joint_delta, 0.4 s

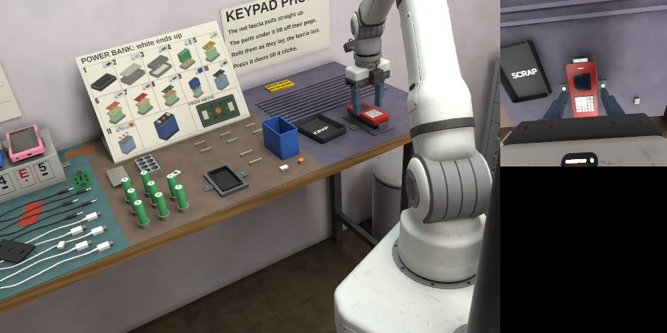R joints 45 29 102 0 49 -25, 439 -375 52, 0 -1 -100, -34 -94 1, 64. Torso joints 409. Base. Camera -193 666 648, 62 -57 -53, -73 -68 -12

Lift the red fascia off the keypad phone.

R500508505500486500500
